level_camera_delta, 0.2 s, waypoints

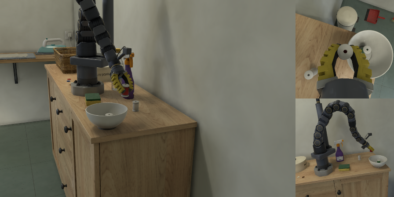R -75 280 1045, 43 72 -55, -79 0 -61, 16. Camera 412, 1 29 96, 100 -3 0

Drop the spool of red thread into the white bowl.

R453508486501510502491
